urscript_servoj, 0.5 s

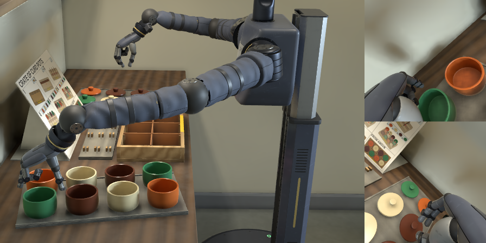R joints 54 73 -45 100 75 -65 12, 557 -407 153, 1 1 -100, 98 19 1, 15, tips 15 32 125, 24 61 125, 6 62 125, -10 40 66, -21 39 60. L joints 83 50 -87 32 107 -51 -29, 686 558 87, 0 0 -100, -100 8 0, 66, tips 15 9 124, 15 -102 125, 7 -43 74, -10 -40 66, -21 -39 60. Torso joints 658. Base. Camera 327 1789 762, -1 -93 -37, -100 0 2
servoj([0.9431, 1.2779, -0.7787, 1.7391, 1.3108, -1.1357, 0.2012]) # right
rq_move(216) # right
set_thumb([0.015, 0.032, 0.125]) # right
set_index([0.024, 0.061, 0.125]) # right
set_middle([0.006, 0.062, 0.125]) # right
set_ring([-0.010, 0.040, 0.066]) # right
set_little([-0.021, 0.039, 0.060]) # right
servoj([1.4458, 0.8707, -1.5159, 0.5559, 1.8588, -0.8942, -0.5120]) # left
rq_move(79) # left
set_thumb([0.015, 0.009, 0.124]) # left
set_index([0.015, -0.102, 0.125]) # left
set_middle([0.007, -0.043, 0.074]) # left
set_ring([-0.010, -0.040, 0.066]) # left
set_little([-0.021, -0.039, 0.060]) # left
set_torso([0.658])
set_base([0.000, 0.000, 0.0000])

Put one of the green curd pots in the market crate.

servoj([0.9425, 1.2790, -0.7784, 1.7414, 1.3104, -1.1351, 0.2014]) # right
rq_move(215) # right
set_thumb([0.015, 0.031, 0.125]) # right
set_little([-0.021, 0.040, 0.060]) # right
servoj([1.3941, 0.8035, -1.4711, 0.4259, 1.8935, -0.8833, -0.6054]) # left
rq_move(80) # left
set_middle([0.006, -0.043, 0.074]) # left
set_little([-0.021, -0.039, 0.059]) # left
set_base([0.000, 0.000, 0.0001])
